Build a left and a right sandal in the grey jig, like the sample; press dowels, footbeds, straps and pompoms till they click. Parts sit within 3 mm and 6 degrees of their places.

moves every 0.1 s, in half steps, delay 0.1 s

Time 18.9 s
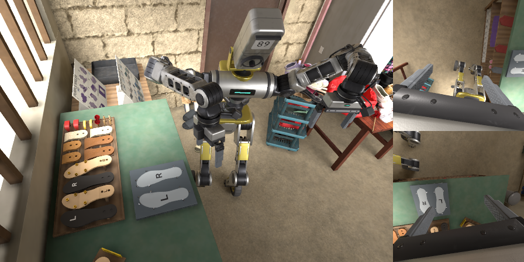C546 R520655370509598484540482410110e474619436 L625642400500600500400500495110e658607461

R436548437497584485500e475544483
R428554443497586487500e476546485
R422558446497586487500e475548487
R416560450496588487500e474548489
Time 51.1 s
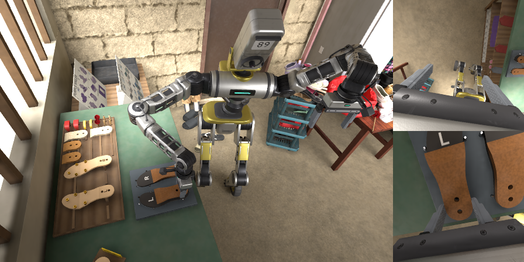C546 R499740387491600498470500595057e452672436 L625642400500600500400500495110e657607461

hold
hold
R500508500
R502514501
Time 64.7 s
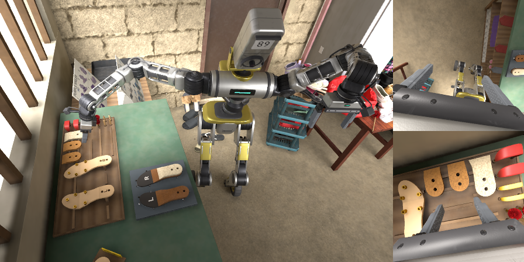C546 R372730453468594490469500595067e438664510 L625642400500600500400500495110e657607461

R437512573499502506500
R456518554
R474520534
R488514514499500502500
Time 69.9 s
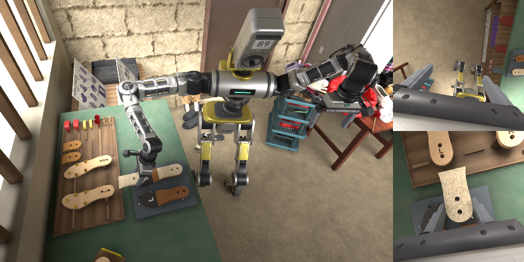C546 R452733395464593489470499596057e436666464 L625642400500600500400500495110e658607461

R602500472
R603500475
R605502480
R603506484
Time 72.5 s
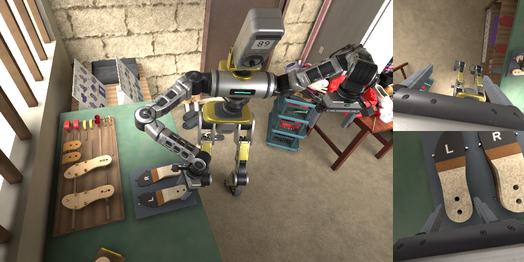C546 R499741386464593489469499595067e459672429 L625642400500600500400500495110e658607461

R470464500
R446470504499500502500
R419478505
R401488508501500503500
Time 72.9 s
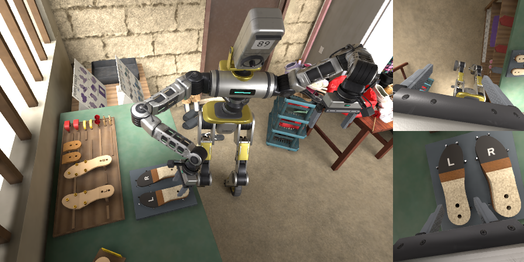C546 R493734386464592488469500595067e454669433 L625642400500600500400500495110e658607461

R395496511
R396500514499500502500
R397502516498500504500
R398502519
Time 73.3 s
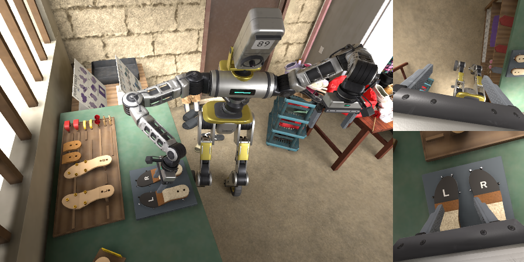C546 R470732389463592488469499595067e443667448 L625642400500600500400500495110e658607461

R398504524499502502500
R399504526499502502500
R400502527498500504500
R400502532
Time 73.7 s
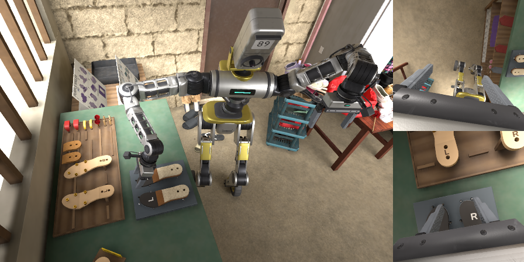C546 R447733393461591488469499595067e437667463 L625642400500600500400500495110e658607461

R403504535499500502500
R404504538498500504500
R405502541
R405502543
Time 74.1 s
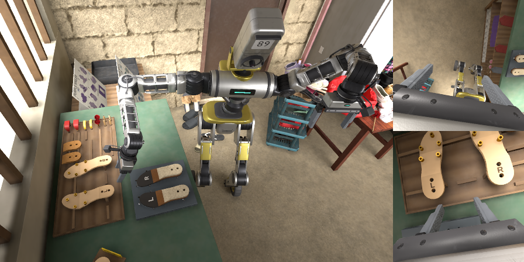C546 R425734401459590487469500595067e434665477 L625642400500600500400500495110e658607461

R406504546501502503500e500500547 Le499500502
R409504550500502504500
R413502552
R412504556499500502500
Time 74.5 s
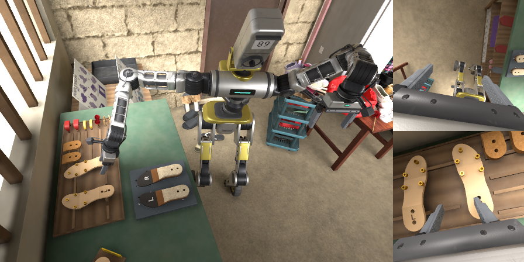C546 R404734411458590487470500595067e433665487 L625642400500600500400500495110e657607461

R413504559499500502500
R416504562498500504500
R418502563e502500530
R419502566499500502500e503504524
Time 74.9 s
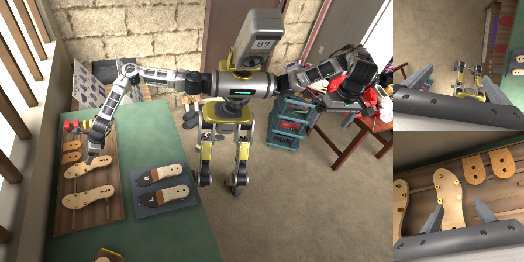C546 R384735424456589486470500595067e434663495 L625642400500600500400500495110e657607461

R422504568499500502500e504502522
R426508570e502502514
R427512571500500504500e501504507
R441518557e501508503 Le498500499
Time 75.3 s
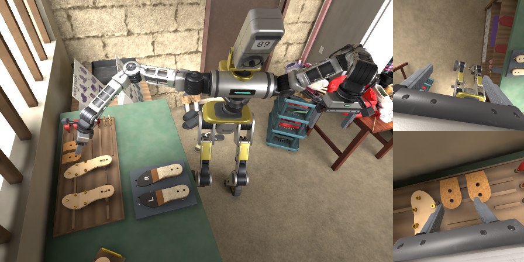C546 R367736439455588485470500595067e435664500 L625642400500600500400500495110e657607461

R464524540
R481520519
hold
hold
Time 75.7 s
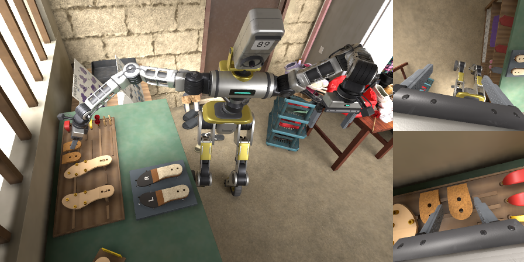C546 R357741448454588485469500595067e435666499 L625642400500600500400500495110e657607461

R500500500
hold
R500506500
R500516500500502500500
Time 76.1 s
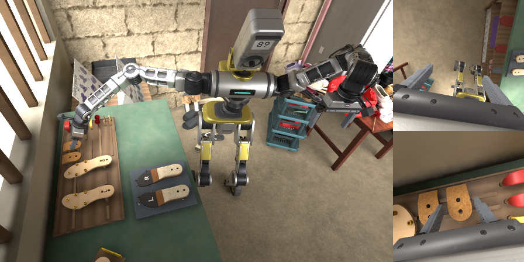C546 R357741449454587485470500595067e435666499 L625642400500600500400500495110e657607461

R500524500
R500522500
R500514500
hold
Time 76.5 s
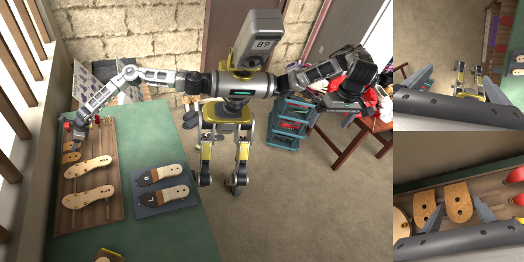C546 R357746449454588486470500596067e434666496 L625642400500600500400500495110e657607461

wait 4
R502502501
hold
hold
hold
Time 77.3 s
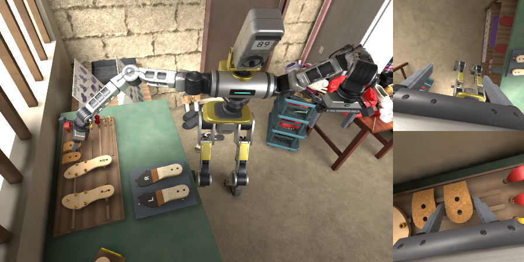C546 R357746449454587486470500596067e434666496 L625642400500600500400500495110e657607461

R500500500500500500485
hold
hold
hold
R500494500500500500493
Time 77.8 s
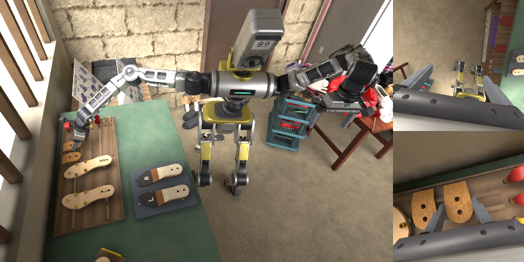C546 R357746449454587486470500596057e434666496 L625642400500600500400500495110e657607461

R501482498500500500504
R512470486
R530464468
R546466450
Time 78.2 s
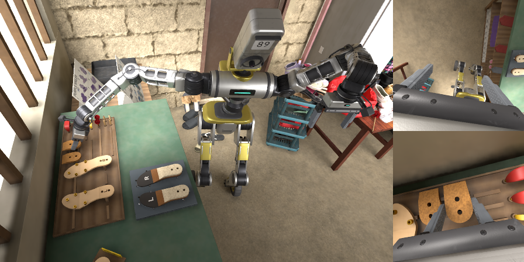C546 R359741446454587486470500596057e434665498 L625642400500600500400500495110e657607461

R560474436
R568482429e497498494
R575488429e497504489
R578492432e497504485
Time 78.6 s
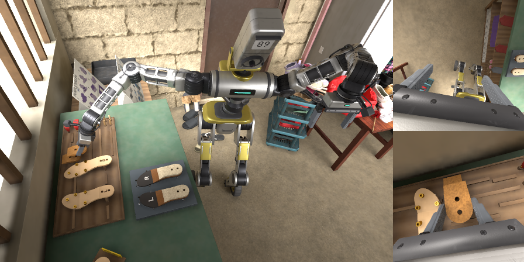C546 R373736432453587486470500596057e434663498 L625642400500600500400500495110e657607461

R581494436
R585496440
R587496446
R589496449
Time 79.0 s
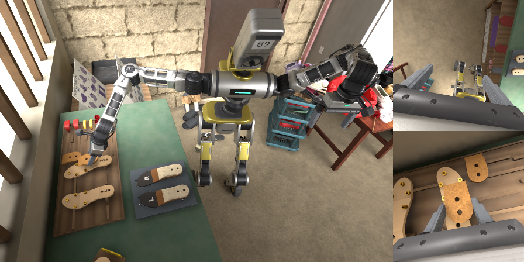C546 R392734419453587486470500596057e434664494 L625642400500600500400500495110e657607461

R593496456
R594496461
R596496466
R598496472
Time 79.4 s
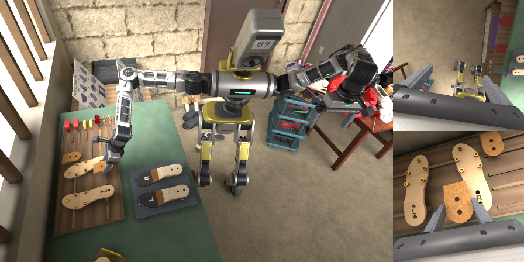C546 R413733409453587486470500596057e433664487 L625642400500600500400500495110e657607461

R601496478
R603496484501498498500
R600496489
R601496496
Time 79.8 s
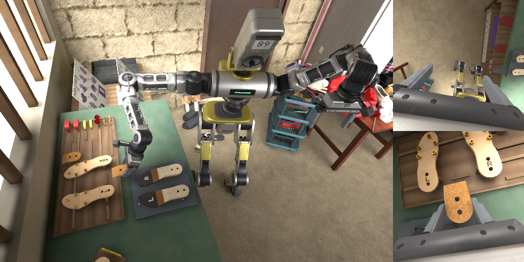C546 R435732405454588485470500595057e433665478 L625642400500600500400500495110e657607461

R602496503500500500500
R602496508e511502445
R602496512e514502438
R602496517e519500433
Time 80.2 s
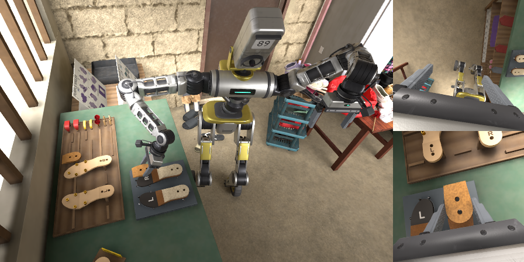C546 R458731406454587485470500595057e435666467 L625642400500600500400500495110e657607461

R600498520e524508431
R598502524e531514428
R594510528e539516425
R577516526e538516436
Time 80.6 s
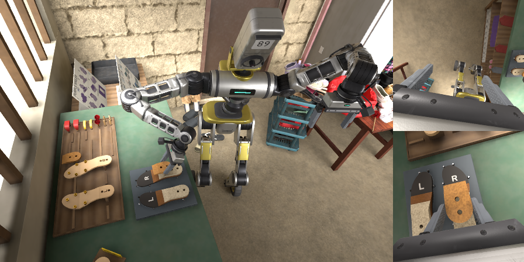C546 R480731411454587485469500595057e441668452 L625642400500600500400500495110e657607461

R550524517e530514455
R525522508e516510477
R508510502e505506494
R502502501
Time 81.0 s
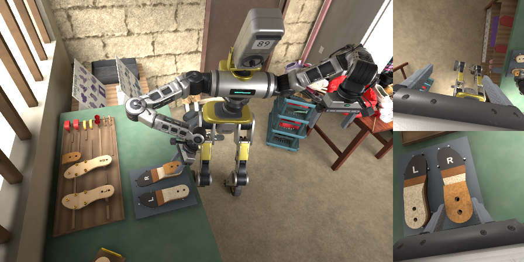C546 R490735415454587485470500595057e448671441 L625642400500600500400500495110e657607461

hold
hold
R498506499
R497512501499500502500
R499516502
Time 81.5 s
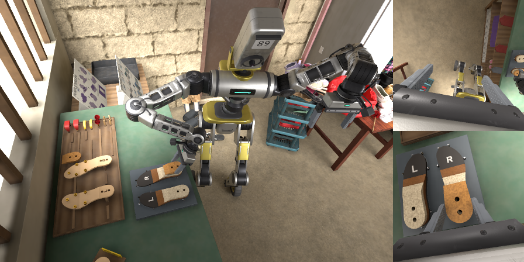C546 R490736415454587485470500595057e448672441 L625642400500600500400500495110e657607461

R500514500
hold
hold
R500502500500500500510
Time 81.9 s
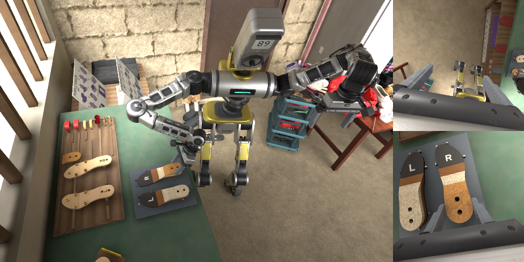C546 R490738415453587485470500595057e448673441 L625642400500600500400500495110e657607461

hold
hold
hold
R501496498
R501486498
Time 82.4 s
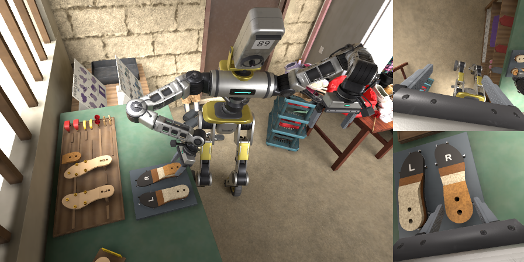C546 R490739415453587485470500595067e448673441 L625642400500600500400500495110e657607461

R498474499
R485466494
R464464486
R439474475
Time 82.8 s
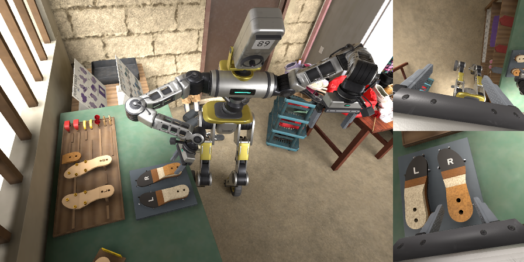C546 R489734414453587485470500595067e447671443 L625642400500600500400500495110e657607461

R415486468
R402494467
R398498470500500500500
R398500474
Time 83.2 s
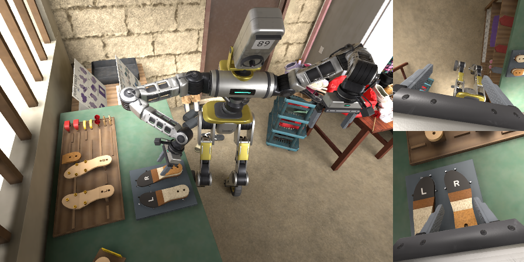C546 R471730408453587486470500595067e439667456 L625642400500600500400500495110e657607461

R397504476
R396506482
R397504490
R397504494498500499500
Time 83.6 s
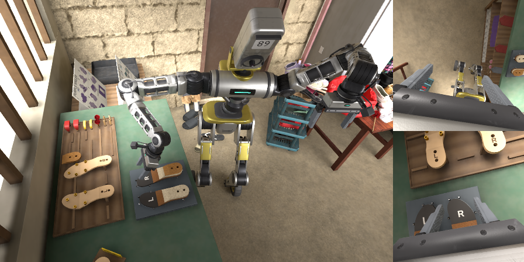C546 R448731402453587486470499595067e435666469 L625642400500600500400500495110e657607461

R396506500
R395506507500500500500
R397506512
R399506517500500500500
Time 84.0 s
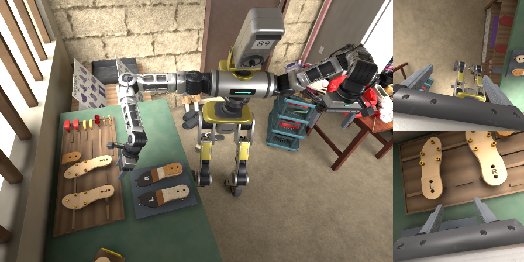C546 R425732402454588486470500595067e434665478 L625642400500600500400500495110e657607461

R400504523e500500527
R401504530e500502527
R402506537500500500500e501504525 Le498500499
R404506542
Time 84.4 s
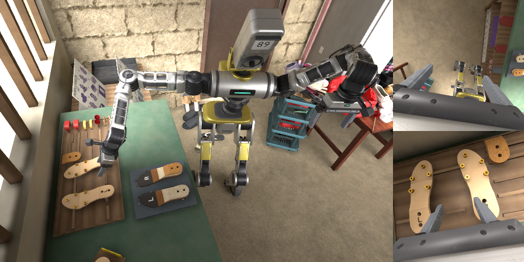C546 R402733407454588486470500595067e433664484 L625642400500600500400500495110e657607461

R407504544498500499500
R411506551
R411508555500500500500
R416512558
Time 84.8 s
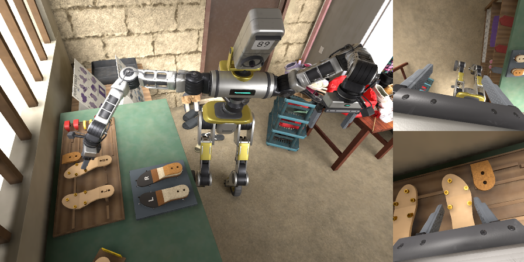C546 R381734417455588486470500595067e433664488 L625642400500600500400500495110e657607461

R426516556
R447520542
R468524526
R485516512
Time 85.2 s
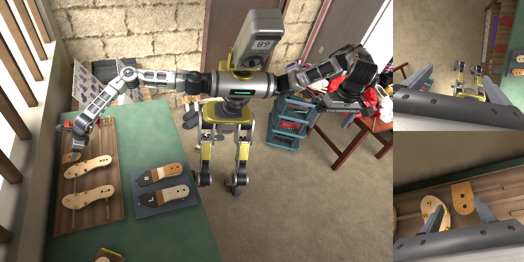C546 R365738429455588486470500595067e433664488 L625642400500600500400500495110e657607461

hold
hold
hold
R500514500
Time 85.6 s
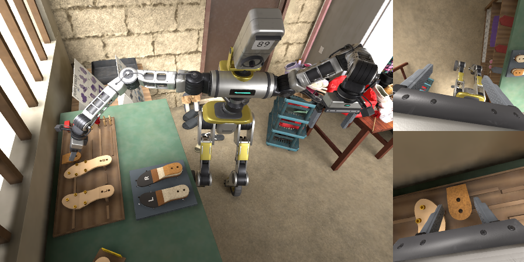C546 R363740430455588486470500595067e433665487 L625642400500600500400500495110e657607461

R500528500
R501528498
R501522498
R500512500
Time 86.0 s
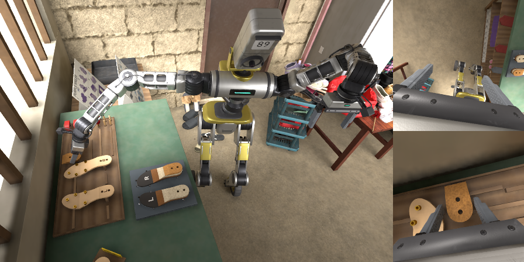C546 R363745430455588486470500595067e433665485 L625642400500600500400500495110e657607461

hold
hold
R502500501501500498485
hold
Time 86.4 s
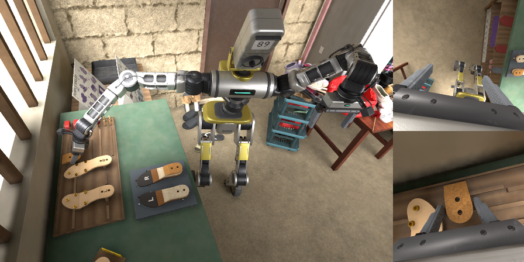C546 R363746430455588486470500595064e433665484 L625642400500600500400500495110e657607461

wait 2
R500498500500500500493
R500488500500500500504
R504474497
R519462485
